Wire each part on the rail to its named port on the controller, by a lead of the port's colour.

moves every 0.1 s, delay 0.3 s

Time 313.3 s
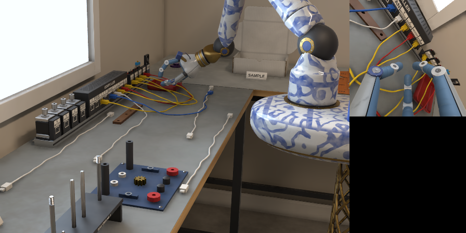C518 R492614708418554519501468595025t500479647i518510646m482510646e560508659

B519477500
hold
hold
hold
hold
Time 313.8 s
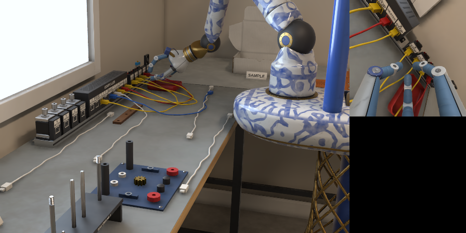C518 R483614728418554519501468595025t500479647i518510646m482510646e550508681

hold
hold
hold
R503499500500503500500
R506499499501506501500
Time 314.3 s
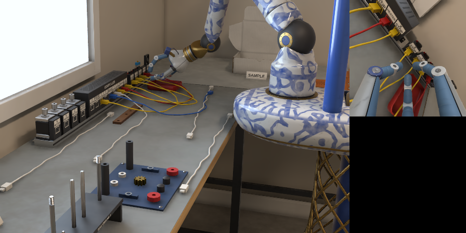C518 R483614727418554519501468595025t500479647i518510646m482510646e550508681

R511498497501510502500
R514497497502515502500
R517497496502518502500
R519496496503519502500
R520496496503520502500
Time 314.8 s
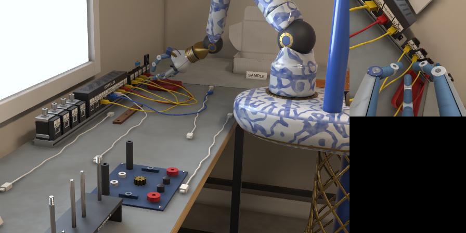C518 R487613727420552531515467593025t500479647i518510646m482510646e550505678

R519497496503520502500
R518497496503520501500
R518498497502520500500
R518499496502520499500
R518500496501520499500
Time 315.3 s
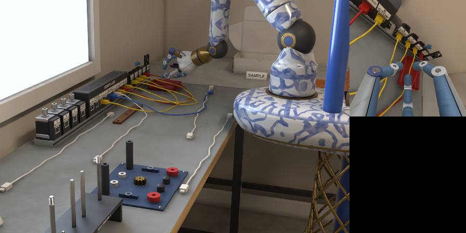C518 R497611726433548557544464582025t500479647i518510646m482510646e546503671

R517500496501520499500
R516500497500520499500
R516500497500520499500
R517500497500520498500
R517500497500520498500
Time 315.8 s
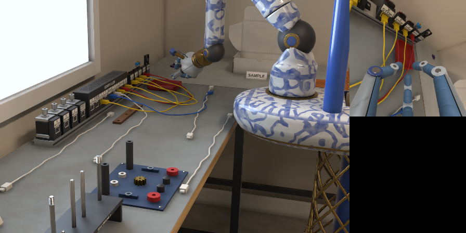C518 R507611725457547577569462562025t500479647i518510646m482510646e541502662

R517501497500520499500
R518504497499520499500
R519507497498520498500
R522510498497520498500
R524512498496520499500
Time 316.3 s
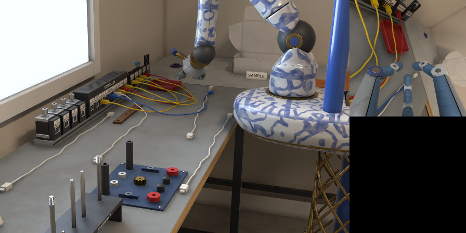C518 R517611723487548587585460535025t500479647i518510646m482510646e537502653

R524514499496520499500
R521515500496519500500
R515515503496518500500
R510514504496517500500
R505511504496513500500
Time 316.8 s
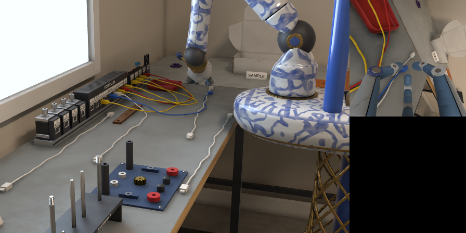C518 R530617722519553583591459506025t500479647i518510646m482510646e534505653

R502507503497509500500
R501503502
hold
hold
hold
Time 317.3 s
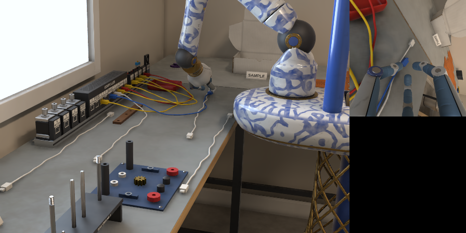C518 R534623723537557573590459486025t500479647i518510646m482510646e531510659

hold
R501501504
R503503509
R504506513
R505508514500499500500
R503509510
R502510505
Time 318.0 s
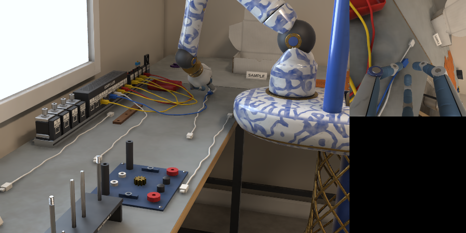C518 R535624726537557573590459487025t500479647i518510646m482510646e531512660

R501508502
R501506501
Rt500499500
hold
Rt500497501m499500501
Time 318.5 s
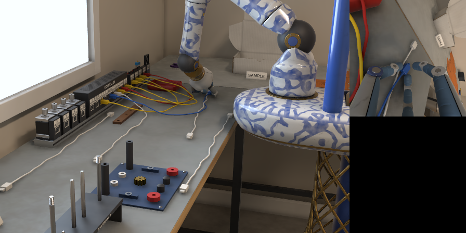C518 R536628729536557573590459487025t500480646i518510646m482510646e529515662

R501502500
Rt500500501i498499500m500499501
R501503500t500502501i496498500m503497500
R501504500t500503501
Rt500501500i496498498m503496498
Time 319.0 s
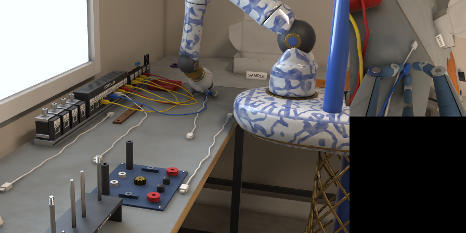C518 R536629729536557574590459487024t500481645i518510646m483511646e529515662

R501504500t500504498i492496496m508493496
Rt500506497i489494494m511491494
Ri492495496
R501499500
R501495500i499499500
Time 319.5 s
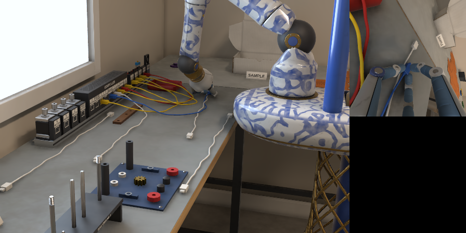C518 R536629729536557574590459487013t500486645i511506644m487511646e528516663

R501487500
R501480499t500504499i503502502m504493498
R501478499
R500480500
R500487501t500502499i503502502m501495498
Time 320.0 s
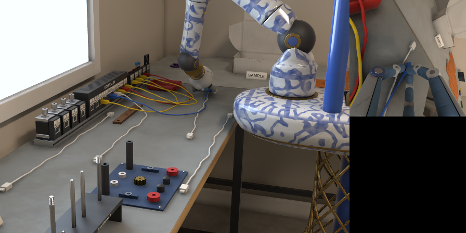C518 R536626729536557573590459488008t500485645i505503641m490511645e530514662

Ri503502502m500496499
hold
Rt500502499
Rm503496498
hold
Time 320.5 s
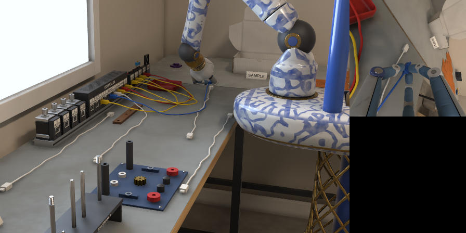C518 R537619729536557573590459488013t500484646i510505644m488510646e534508660

Rt500505498i498499499m505496497
R498499501501497500500i497498498m506495497
R495497504501494500500t500506498
R491494508502490500500t500505498
R488491511503486500500
